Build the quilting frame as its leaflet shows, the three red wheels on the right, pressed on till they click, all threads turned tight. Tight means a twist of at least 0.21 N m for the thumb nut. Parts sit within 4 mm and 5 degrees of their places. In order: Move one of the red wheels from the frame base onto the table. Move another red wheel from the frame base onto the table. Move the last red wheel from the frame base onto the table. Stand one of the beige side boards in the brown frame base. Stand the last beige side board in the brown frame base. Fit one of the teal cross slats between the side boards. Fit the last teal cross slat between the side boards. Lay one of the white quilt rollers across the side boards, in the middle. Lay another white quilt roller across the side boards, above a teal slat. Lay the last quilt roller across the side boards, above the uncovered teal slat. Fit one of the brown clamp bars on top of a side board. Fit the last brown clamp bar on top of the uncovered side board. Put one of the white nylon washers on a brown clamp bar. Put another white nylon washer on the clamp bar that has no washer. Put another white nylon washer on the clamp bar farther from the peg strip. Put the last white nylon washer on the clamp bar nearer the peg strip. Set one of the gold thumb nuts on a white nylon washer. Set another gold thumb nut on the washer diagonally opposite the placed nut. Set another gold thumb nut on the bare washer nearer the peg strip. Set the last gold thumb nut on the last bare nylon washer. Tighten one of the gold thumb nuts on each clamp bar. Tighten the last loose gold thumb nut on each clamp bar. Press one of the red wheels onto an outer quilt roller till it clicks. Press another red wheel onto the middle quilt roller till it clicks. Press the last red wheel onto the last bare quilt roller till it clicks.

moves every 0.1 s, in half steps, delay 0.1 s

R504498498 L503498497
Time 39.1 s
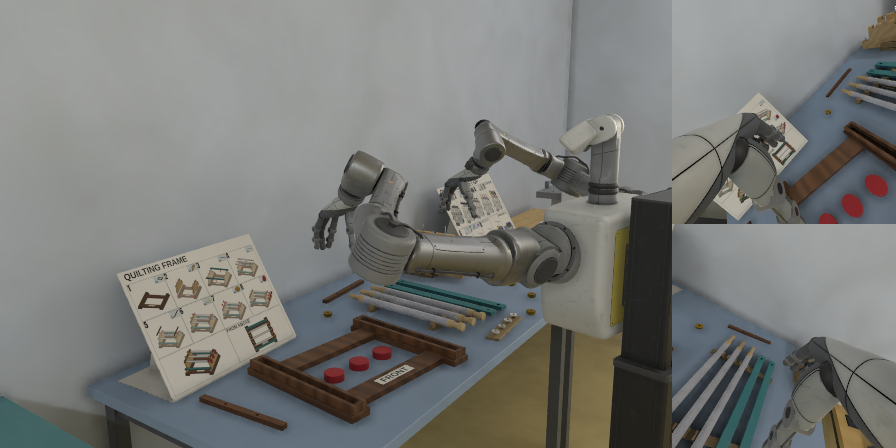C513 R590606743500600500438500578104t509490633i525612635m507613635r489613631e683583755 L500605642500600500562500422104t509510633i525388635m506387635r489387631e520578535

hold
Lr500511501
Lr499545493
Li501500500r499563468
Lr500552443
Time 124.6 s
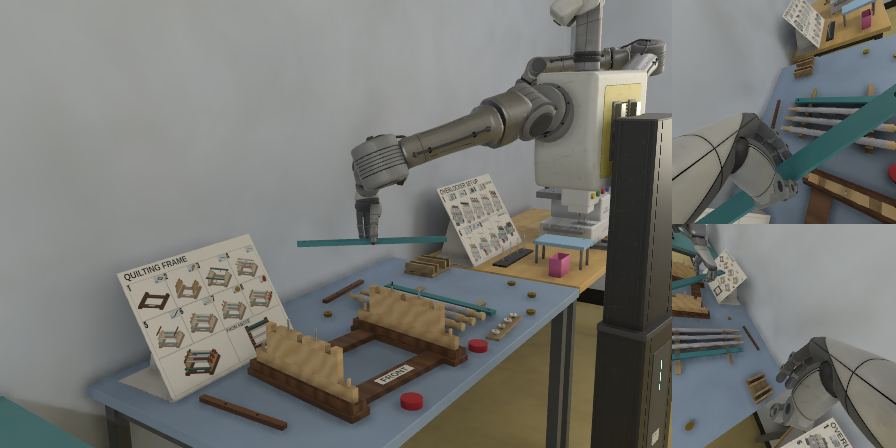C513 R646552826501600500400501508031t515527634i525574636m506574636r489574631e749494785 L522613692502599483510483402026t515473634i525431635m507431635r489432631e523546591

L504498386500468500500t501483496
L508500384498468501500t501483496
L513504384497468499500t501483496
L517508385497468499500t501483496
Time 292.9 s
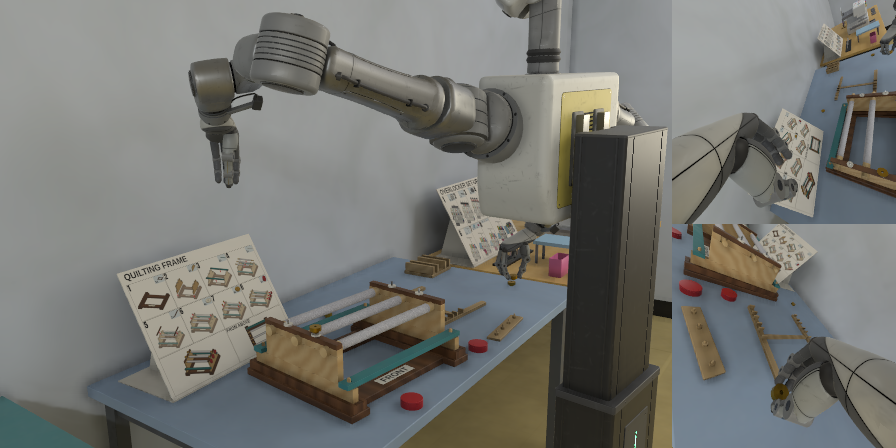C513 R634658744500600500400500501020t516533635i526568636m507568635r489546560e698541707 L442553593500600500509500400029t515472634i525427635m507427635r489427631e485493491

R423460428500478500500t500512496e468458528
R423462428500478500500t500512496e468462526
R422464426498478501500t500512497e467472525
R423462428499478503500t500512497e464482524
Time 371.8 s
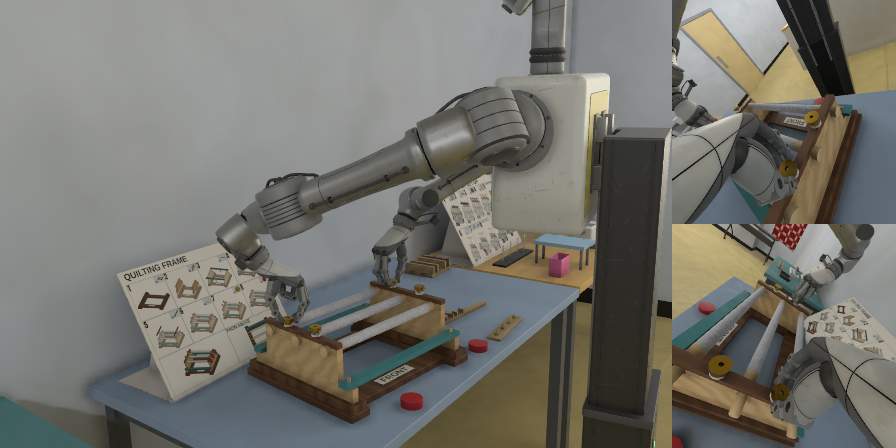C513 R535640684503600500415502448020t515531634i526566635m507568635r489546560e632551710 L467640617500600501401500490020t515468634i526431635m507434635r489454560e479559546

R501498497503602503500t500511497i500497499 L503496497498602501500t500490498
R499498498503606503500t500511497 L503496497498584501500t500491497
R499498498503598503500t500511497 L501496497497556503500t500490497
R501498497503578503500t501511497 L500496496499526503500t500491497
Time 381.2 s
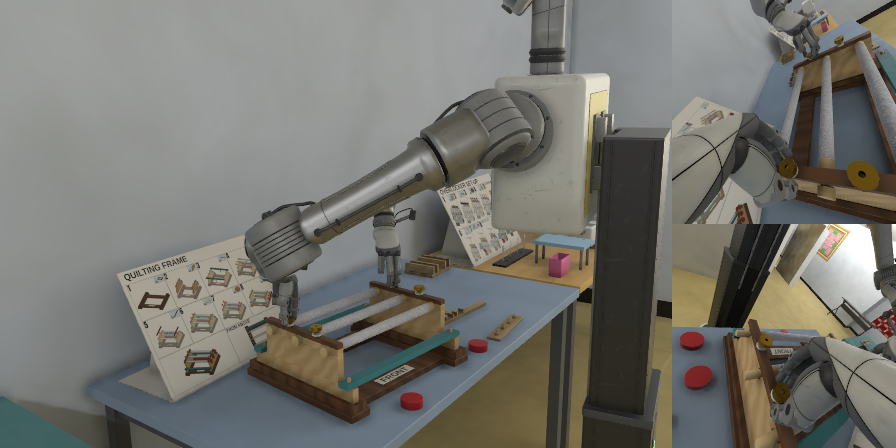C513 R535640684499600500510500400030t515527634i526574635m507574635r489543571e608553709 L467640617501600498493498400031t515473634i526426636m507426635r489456571e479570508

R500498496501412497500 L502500499503414503500
R501498497501438497500 L502500499502440504500
R502498499501468497500 L504500498502468504500
hold
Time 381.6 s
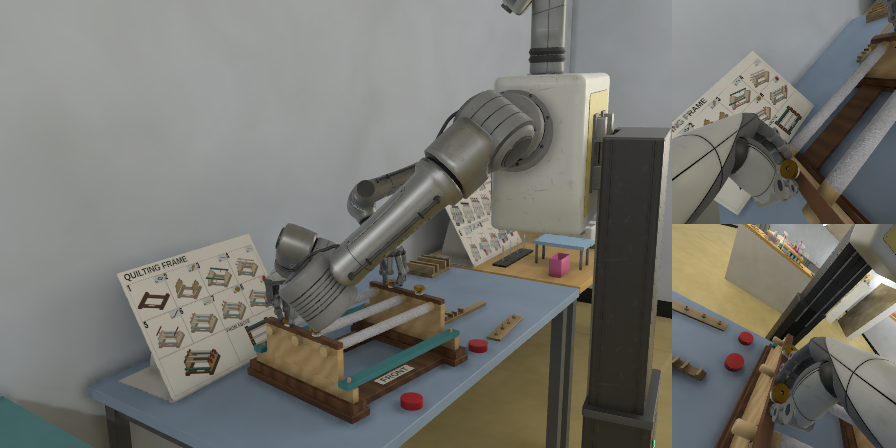C513 R535640684499600499566500425030t515527634i526574635m507574635r489543571e594555706 L467640617501600500551499414031t515473634i526426636m507426635r489456571e493588507

hold
R501498497502500499500
hold
Rt500502500i500498500m500498500 L502498499t501497500i500503500m500503500
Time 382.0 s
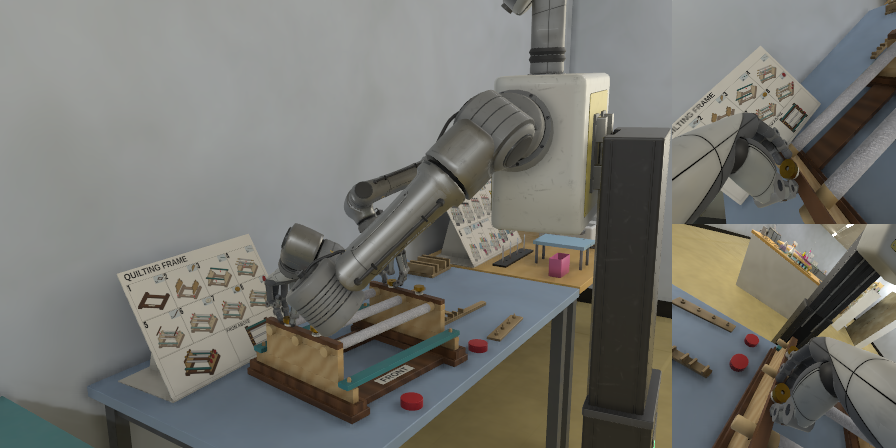C513 R535640684500600500569500428030t515527634i526574635m507574635r489543571e593555705 L467640617500600500555500416031t515473634i526426636m507426635r489456571e494590507

Rt501504500i500496500m500496500 Lt501495500i500506500m500505500
Ri500496500m500496500 L502498499500502500500t501495500m500505500
Rt501503500i500496500m500496500 Lt500501500i500506500m500505500
R500496496500502500500t500503500i500496500m500498500 L501498497t500501500i500506500m500505500
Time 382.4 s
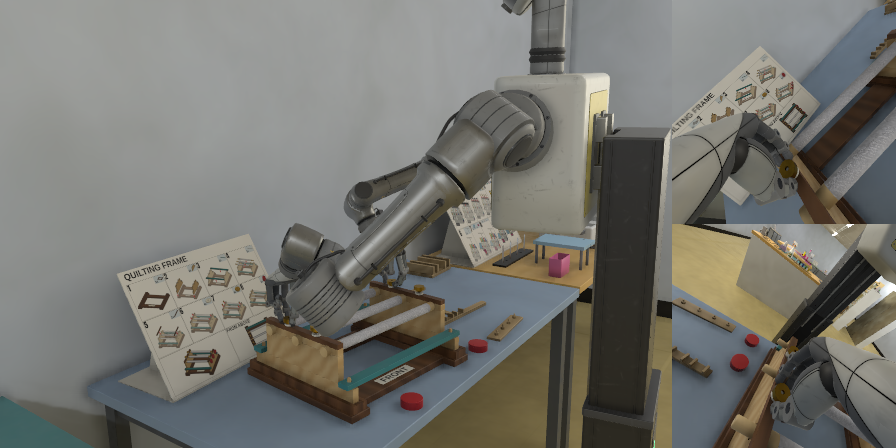C513 R535640684500600500569500428024t515531634i526570635m507571635r489543571e593555705 L468640617500600500555500416024t515470634i526431636m507430635r489456571e494590507

Rt500498500i500496500m500501500 L501498497500502500500t500498500i500502500m500501500
R501498497500504500500t500501500i499500500m500499500 Lt501492498i499503498m500502498r500500499
R503498497501504502500t500506498i499498499m500496498r500500499 L503498497500504500500t501486497i499505498m499504498r500500497
R503498497501514502500t501511497i499496498m500494498r500500497 L503498497500514500500t501484496i499507497m499507497
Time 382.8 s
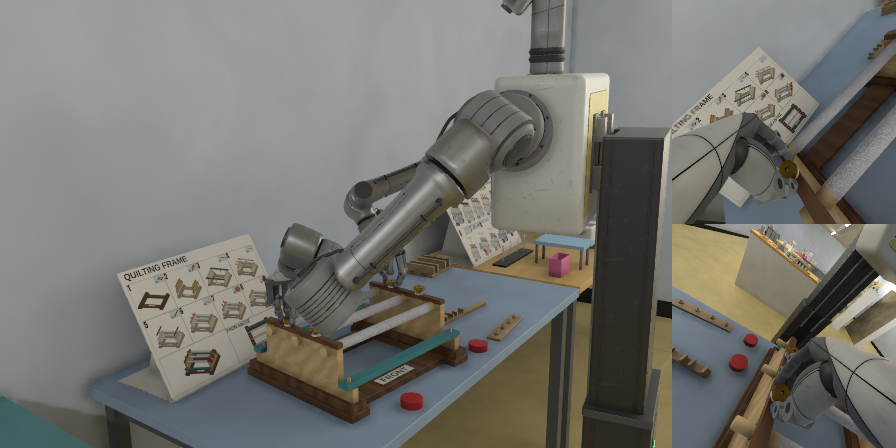C513 R535640684500600500568500427023t515530634i526568636m507571635r489543571e593555705 L467640617500600500553500415022t515471634i526433636m507432635r489456571e494590507

R501498497500534500500t500508498m500496499 L501498497500534500500t501486496r500500497
R501496497500560500500t500509498m500496499r500500497 L502498499500560500500t501486496i498509497r500500497
R501498497500586500500t500510498i499496499m500495498r500500497e561492516 L502498499499588498500t501486497i498508498r500500497
R502498499500602500500t501511497m500494498r500500497 L501498497499602498500t501486496r500500497
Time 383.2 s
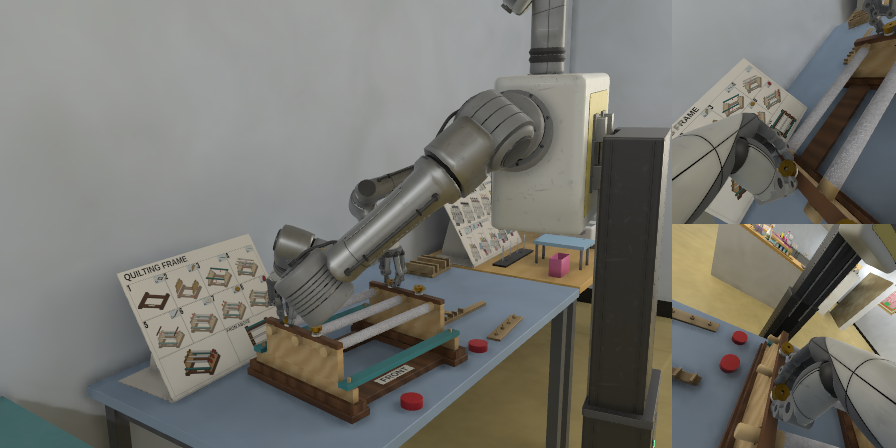C513 R535640684500600501549500413021t516532634i526568635m507569635r489543568e598555707 L468640617500600500532500405020t515469634i526433635m506433635r489456567e488583506

R502496499500602500500t501513497i499495499r500500497 L500498496502600499500t500486496r500499497
R503496501499598503500t501513497r500501497 L498498496502596499500t500486496r500499497
R503498501502602504500t500512496i499494498m499493497r500501497 L498498496499602498500t500486496r500499497
R503500501501608502500t500511497r500501497 L502496499499608498500t500486496
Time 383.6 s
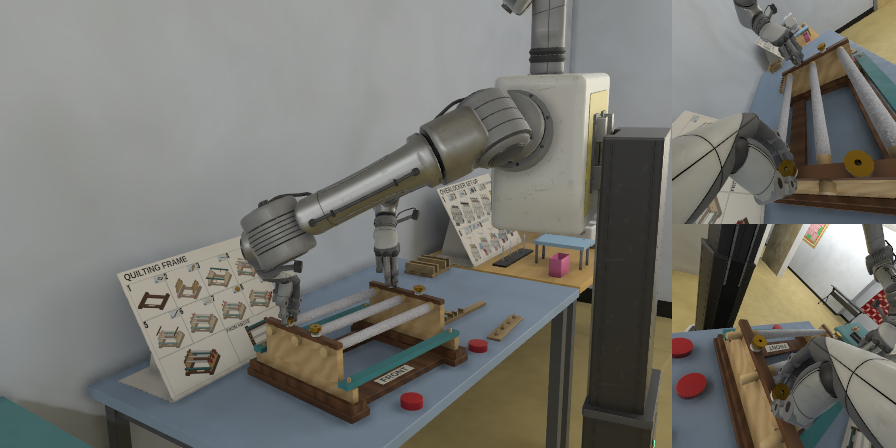C513 R535640684502600501480501402020t516533634i526568635m507570635r489544564e615553710 L467641617498600500463499407020t515469634i525433635m506433635r489455563e475562513

R500500500501606502500t500511497r500501498 L504496500500606496500t500486496r500499498
R499498498500598504500t500512497e583538481 L503496501498600496500t500486496
R500498496500596504500t500512497m500494498r500502499e595590456 L503496501499598498500t500486497r500498499
R501498497502600504500t500512496 L504496500498600501500t499486497
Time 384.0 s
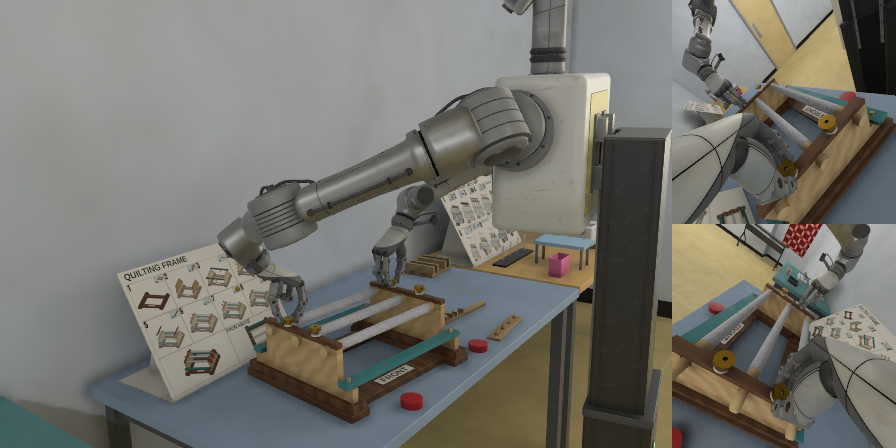C513 R535640684503600500419502442020t516532634i526568635m506569635r489545561e632553710 L467641617500600501410500457020t515469634i525433635m506433635r489454560e476560534

R500498496503604503500t500513496 L504498498498604501500t499486496
R499498498503608503500t500513496i499495499 L502498499498610501500t499486496
R499498498503612503500t500513497 L501498497498612501500t499486496
R499498498504616500500t500513497 L503498497498614501500t499487496e551488587
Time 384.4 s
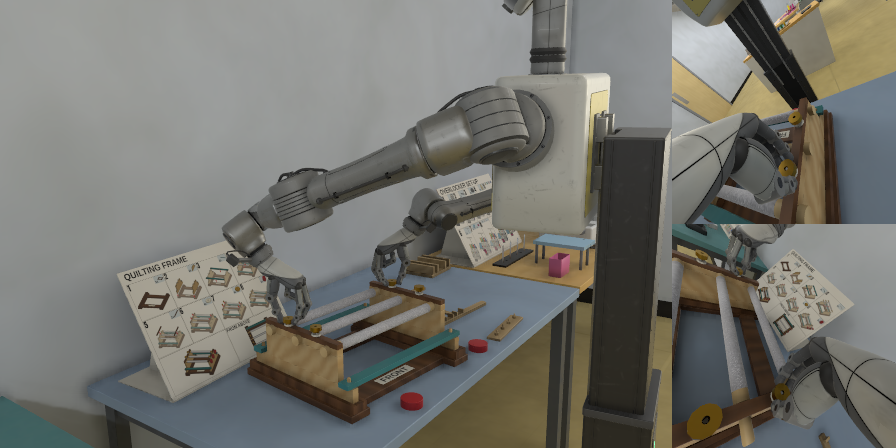C513 R535640684501600498401502511020t516532634i526567635m506569635r489547560e646578695 L467640617500600501404500529020t515468634i526432636m506432635r489453560e484558558

R499498498504608500500t500513497 L503498497499606503500t498487496
R498498496504588498500t500513496 L501498497499588503500t498487496
R500498496504562498500t500513496 L503498497499562503500t498487496
R501498497504532498500t500513496 L504498498498532501500t498487496
